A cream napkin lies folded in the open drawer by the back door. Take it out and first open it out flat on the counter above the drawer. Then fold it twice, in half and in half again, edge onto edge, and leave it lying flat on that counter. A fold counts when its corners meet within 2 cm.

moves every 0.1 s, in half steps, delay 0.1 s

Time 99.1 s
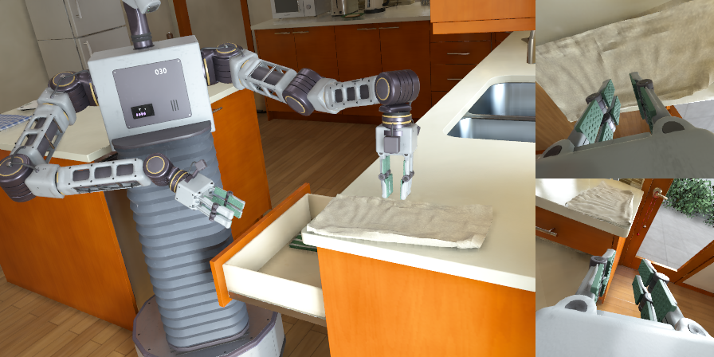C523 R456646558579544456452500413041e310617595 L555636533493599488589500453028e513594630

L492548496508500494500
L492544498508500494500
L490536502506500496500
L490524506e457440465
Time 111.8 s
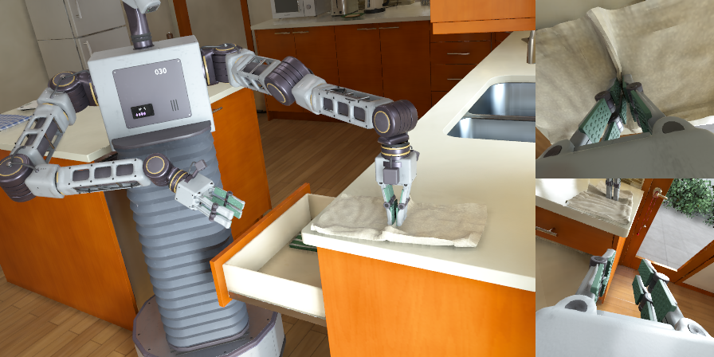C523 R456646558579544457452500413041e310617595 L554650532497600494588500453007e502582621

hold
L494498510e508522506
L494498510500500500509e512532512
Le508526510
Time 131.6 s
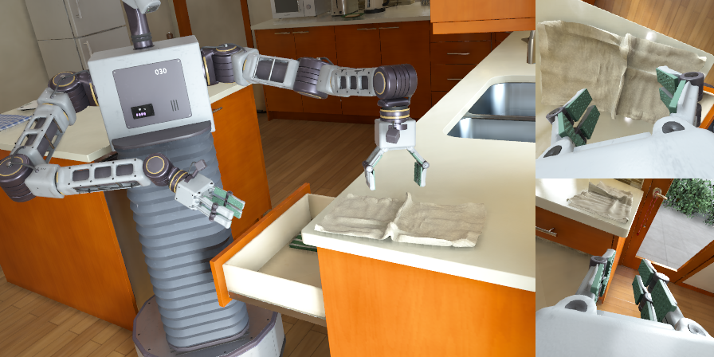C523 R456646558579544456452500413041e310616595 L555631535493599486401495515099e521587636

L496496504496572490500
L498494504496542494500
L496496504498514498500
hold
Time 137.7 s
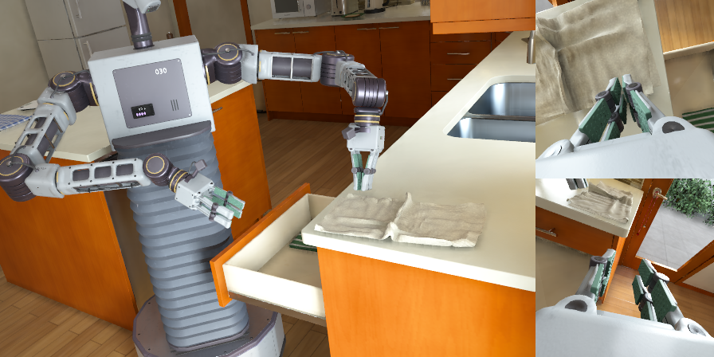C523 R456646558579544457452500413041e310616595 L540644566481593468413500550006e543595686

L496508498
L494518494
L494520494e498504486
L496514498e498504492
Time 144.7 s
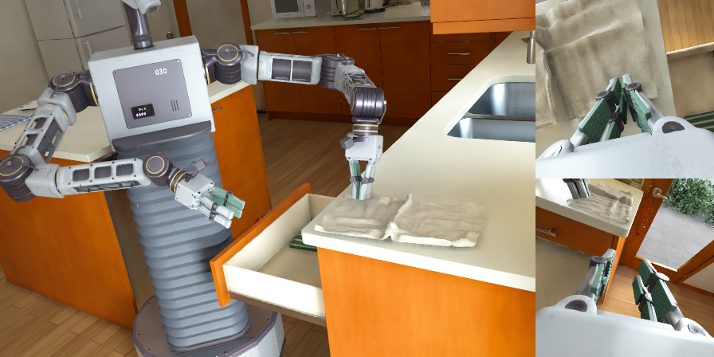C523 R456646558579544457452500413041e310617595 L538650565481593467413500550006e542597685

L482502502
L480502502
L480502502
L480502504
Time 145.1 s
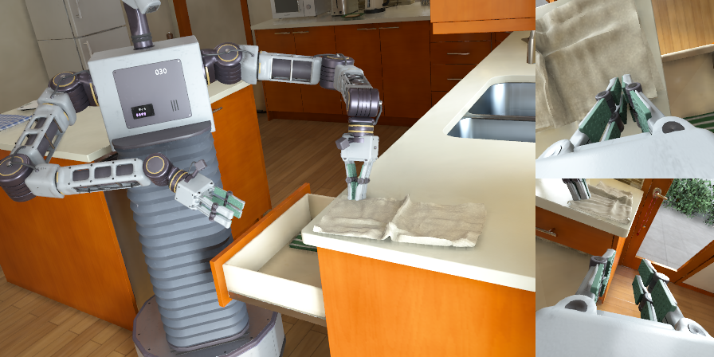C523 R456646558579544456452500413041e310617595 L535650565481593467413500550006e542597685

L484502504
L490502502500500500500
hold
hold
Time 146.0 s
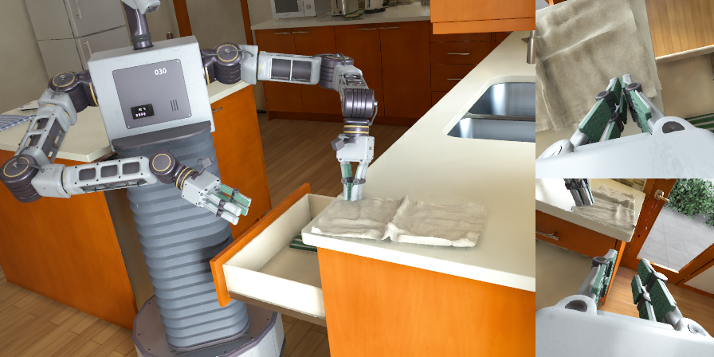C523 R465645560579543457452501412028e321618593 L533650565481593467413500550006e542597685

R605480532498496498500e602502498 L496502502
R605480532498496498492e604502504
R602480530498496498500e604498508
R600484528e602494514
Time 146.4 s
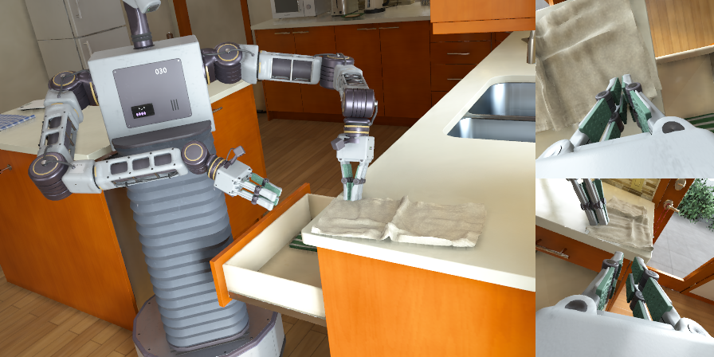C523 R488642567581542459455500411012e343618594 L533650565481593467413500550006e542597685

R592490521498498498500e596492519
R582500511498498498497e584490521
R574508503500500498500e580492525
R568510499
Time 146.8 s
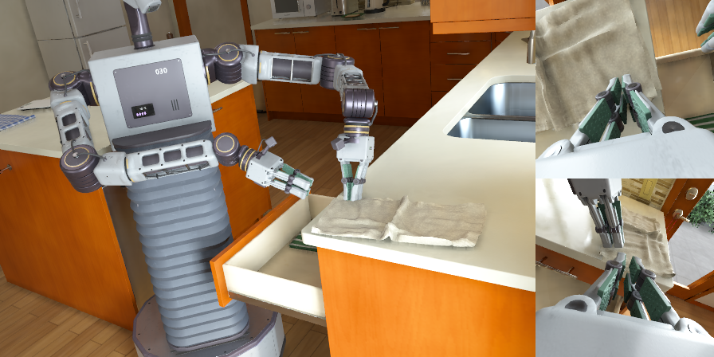C523 R508641570582541460456500410008e361617598 L533650565481593467413500550006e542597685

R552514497
R534516499
R514518500
R502520502
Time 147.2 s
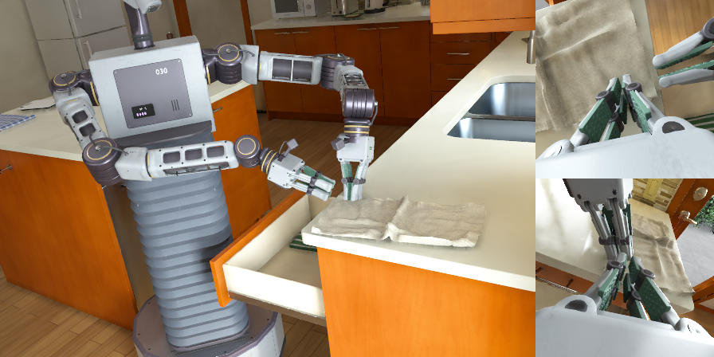C523 R519645570582541460456500410008e371617603 L533650565481593467413500550006e542597685

R496514500
hold
hold
R500504500
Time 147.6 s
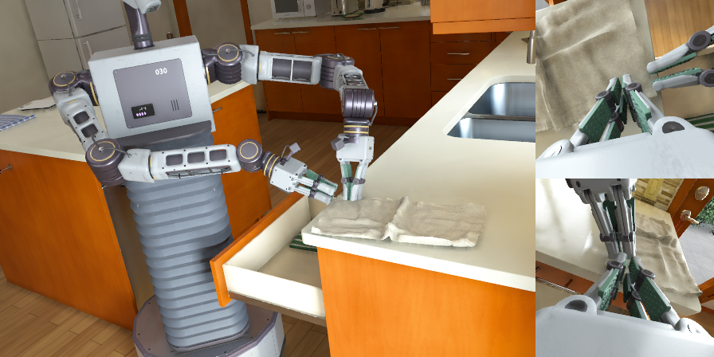C523 R519647570582540459456500410008e371618603 L533650565481593467413500550006e542597685

R504504498
L494502502
L492502502
L490502502
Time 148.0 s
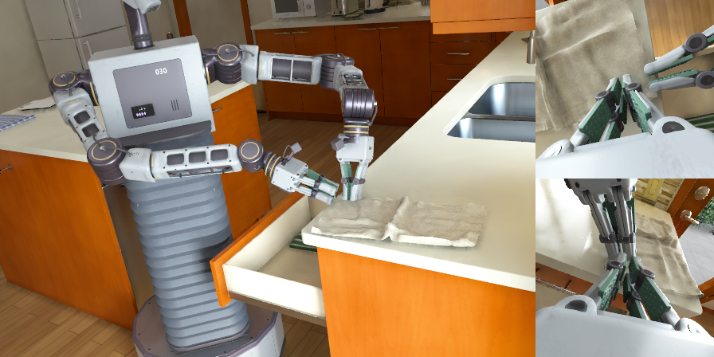C523 R519647569582540459456500410008e372617604 L532650565481593467413500550006e542597685

L490502500
L490502500
L492502500
L494502502
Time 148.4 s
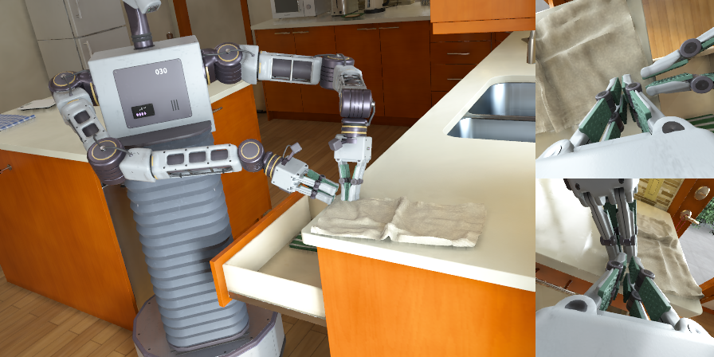C523 R519647569582540460456500410008e372617604 L531650565481593467413500550006e542597685

hold
hold
hold
L500476500500500500505
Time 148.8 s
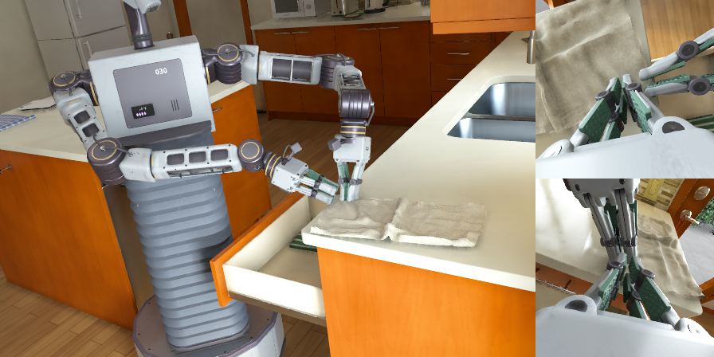C523 R519647569582540460456500410008e372617604 L531650565481593467413500550006e542597685

R496500502500500500505 L504452496502500500520
R486486506 L514442484504500498500
R474470510502500500509 L524454472506498496526
R454464509 L533470459510496494500e483506426
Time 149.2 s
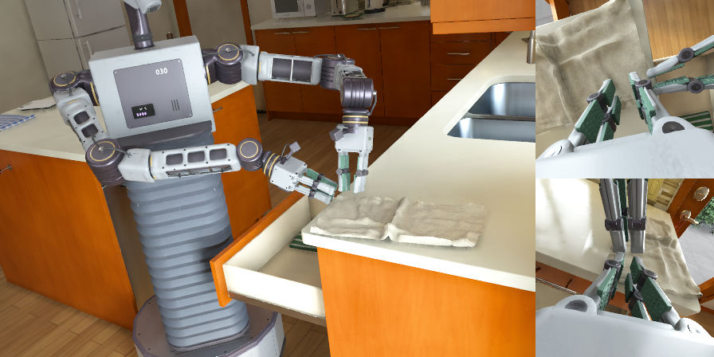C523 R517644570582540460456500410017e369617602 L534640561483594470413500550034e541597679

R432470503500500500509e440494469 L539482451514496494530
R408480497e417498465 L543486447514498492500
R394486494500500502505 L543490447514498490530
R398498488 L541492451514496492500
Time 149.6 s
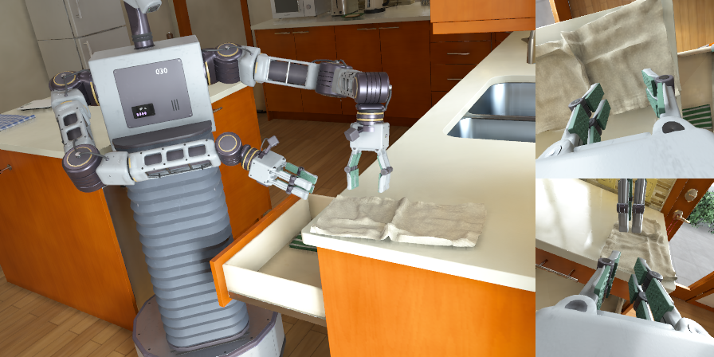C523 R499640570582541459456500410030e351618595 L544638550488597480412499548072e535597661

R406504481500502502504 L539492455512496492528
R414510479e424502491 L535492461510498492500
R420510479502502502500e430496493 L529494468510498492500
R424510479502504502504e436496495 L524494472508498494500
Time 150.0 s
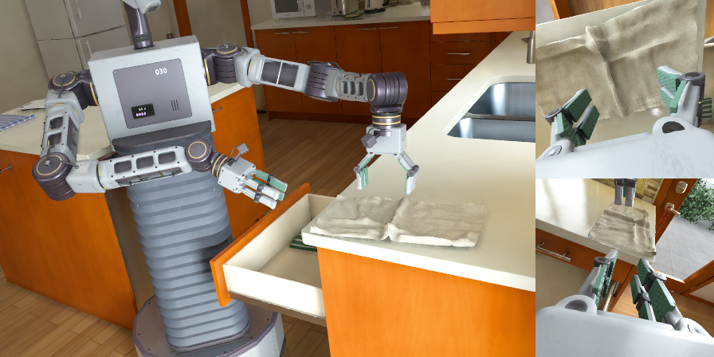C523 R481642565581542459454500411034e333619593 L552637540493599489411499546100e526592643

R416510475e428494499 L514494484504498494500
R404512473500502502500e416492503 L504496496502498496500
R408510475500504502500e420490505
R424510481
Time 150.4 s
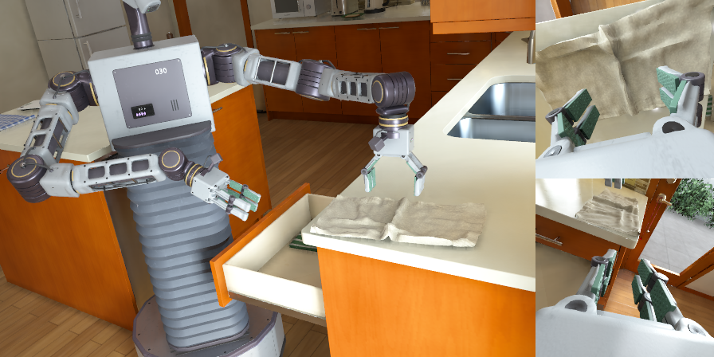C523 R462645560579543457452500412038e316618594 L554636538495599491411499545100e522589638

R452506487
R480500494500500500503
R496498500500500500503
R500498502
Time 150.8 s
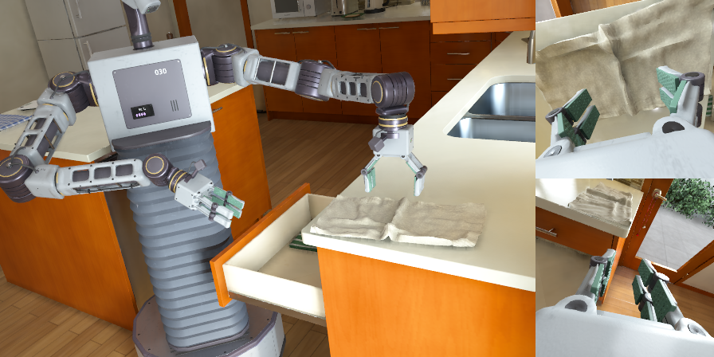C523 R456646558579543456452500412041e310617595 L555637538495599491411500545100e522590638

hold
hold
L496518500502500498500
L498542498506500496500
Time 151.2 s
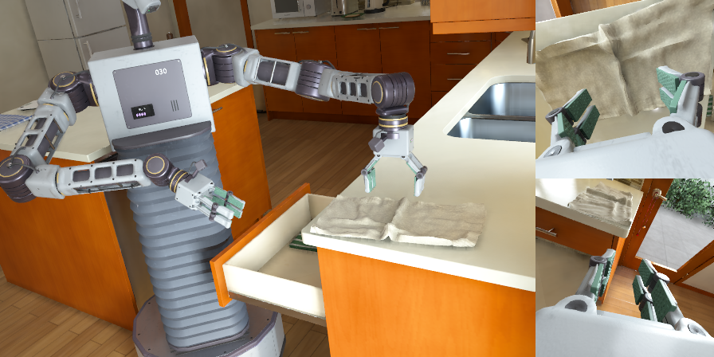C523 R456646558579543456451500413041e310617595 L555638538496600492411500545100e521590637

L498556496508500496500
L498552496506500496500
L496540500504500496500
L496524504
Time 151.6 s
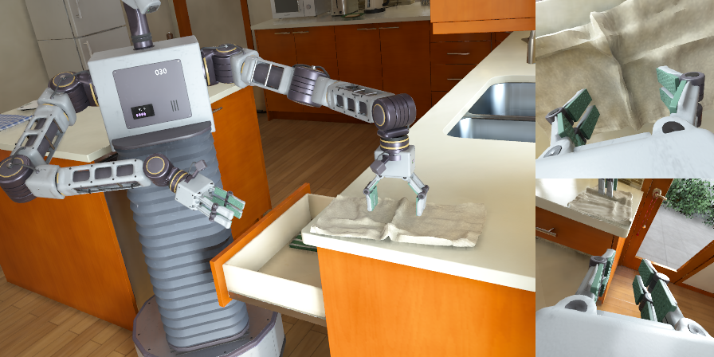C523 R456646558579544456451500413041e310617595 L555650536498600497411500545100e515592631

L496518506
L496516506500498500500
L494510504
L494500504500500500500
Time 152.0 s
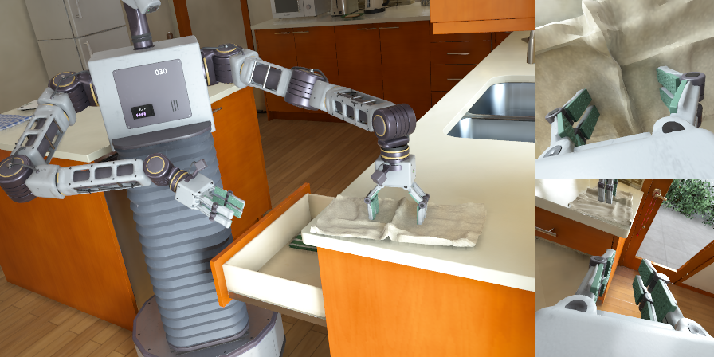C523 R456646558579543456451500413041e310617595 L555653536499600497411500545101e514593630

L494500506500500500497
L494500506500500500496
L494500506500500502490
L494502504500500502505
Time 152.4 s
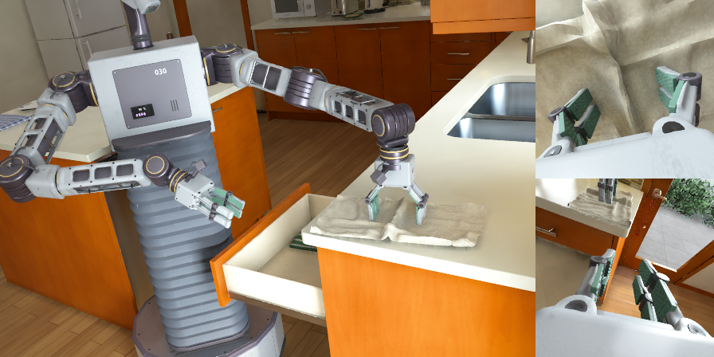C523 R456646558579543456451500413041e310617595 L555653536499600497411500545092e513592630

L494506506500500502507
hold
hold
hold
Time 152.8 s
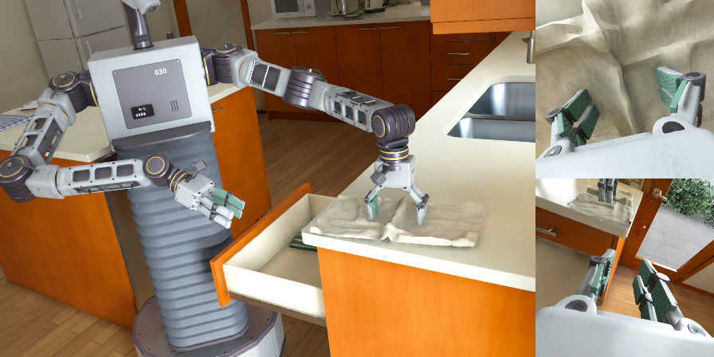C523 R456646558579543456451500413041e310617595 L555653536499600497411500545100e513592630

L496496506500500500492
L496492506500500500490
L496494506500500500490
L496494506498500502490
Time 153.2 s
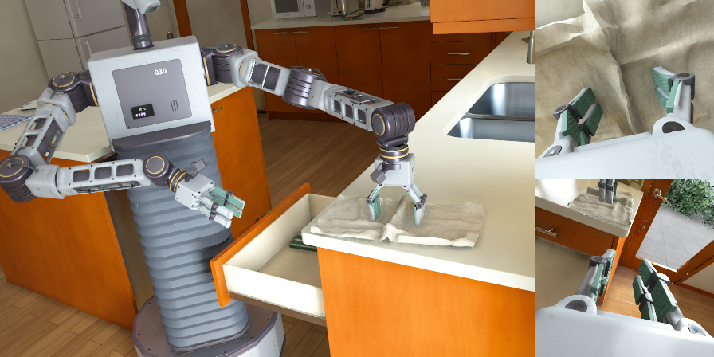C523 R456646558579543456452500413041e310617595 L555652536499600497411500545086e513592630

hold
L496498508500500502490
L494496508
L492496506500500500490
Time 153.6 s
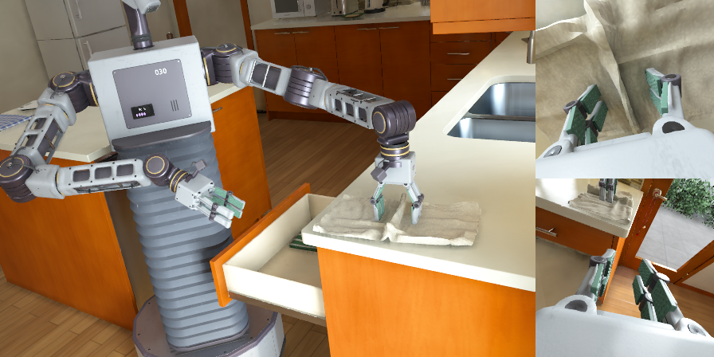C523 R456646558579543456451500413041e310617595 L555651536499600497411500545071e513592630

hold
L494498506500500502497
L496498506500500502490
L494498506500500502490
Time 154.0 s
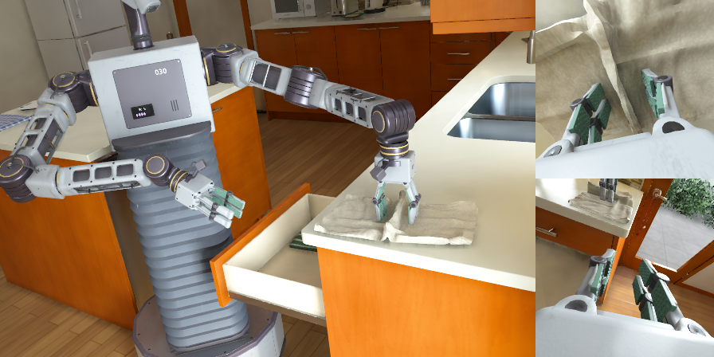C523 R456646558579543456451500413041e310617595 L555651536499600497411500545055e514591630

hold
L494500508
L494500508500500500490
hold
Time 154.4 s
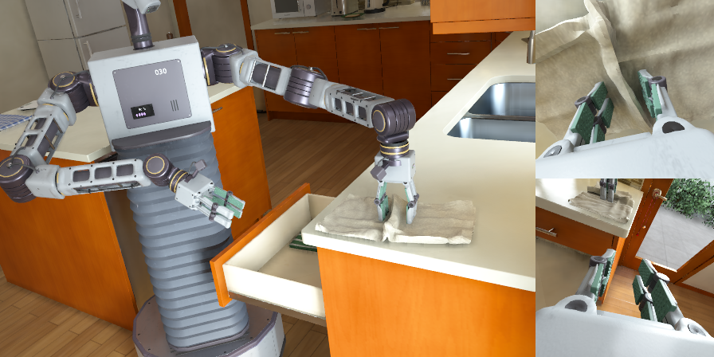C523 R456646558579543456451500413041e310617595 L555650536499600497411500545044e514592631

L494500506
L496500506500498502497
hold
hold
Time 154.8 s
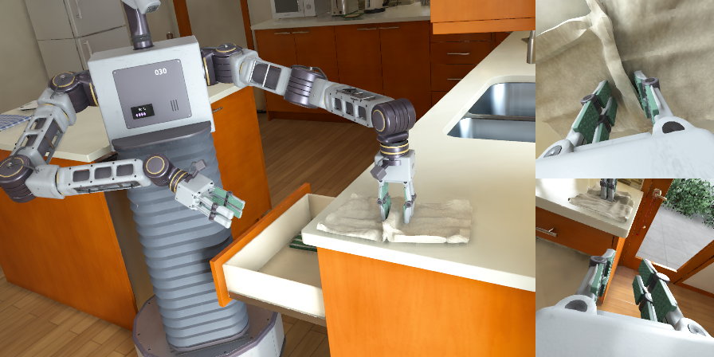C523 R456646558579543456451500413041e310617595 L555650536499600497411500545040e514591630

L494500506500500500490
hold
hold
hold
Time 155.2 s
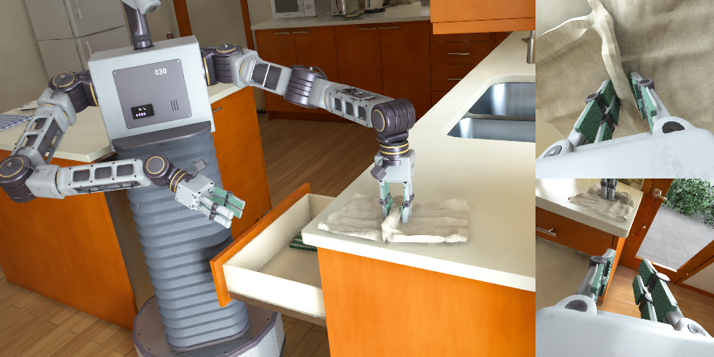C523 R456646558579543456451500413041e310617595 L555650536499600497411500545030e514591630

L494502506500500502490
L494502506500500502490
L494502506500500500495
hold
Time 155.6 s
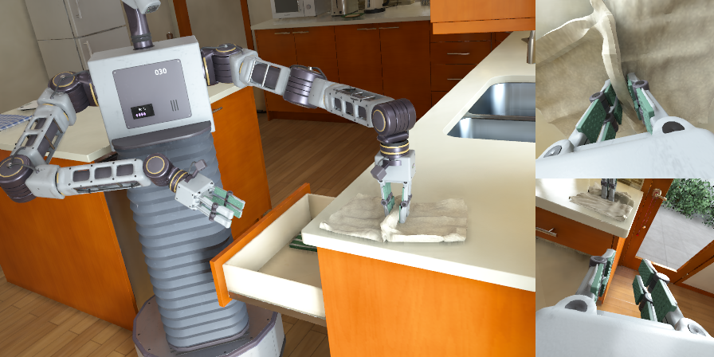C523 R456646558579543456452500413041e310617595 L555650536499600497411500545017e513591630

hold
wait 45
L494502508500500502491
hold
hold
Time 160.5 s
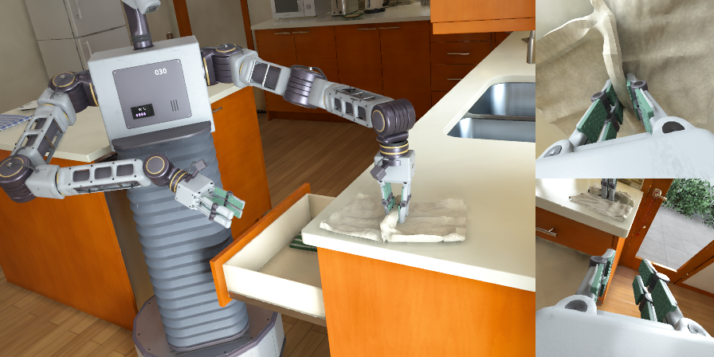C523 R456646558579543456451500413041e310617595 L555650536499600497411500545012e513591630

L496502506
hold
L496502506498500500495
hold
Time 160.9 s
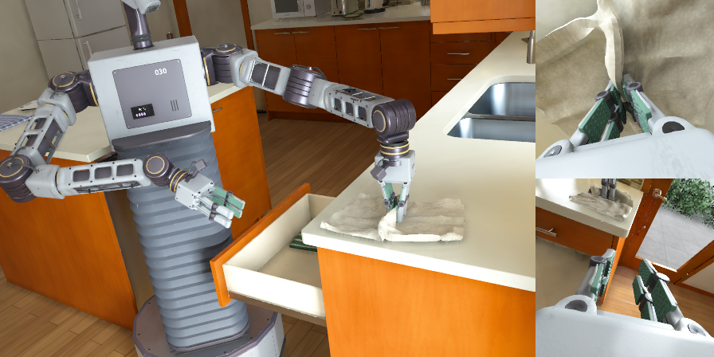C523 R456646558579543456451500413041e310617595 L555651536498600497411500545005e514591630

hold
hold
hold
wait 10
L496476508
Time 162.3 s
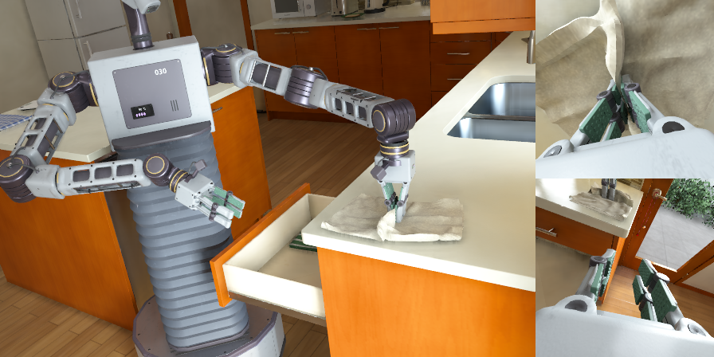C523 R456646558579543456451500413041e310617595 L555651536498600497411500545003e514592630

L496448510
L498430512500500500500
L498426512
L496424512498498502500
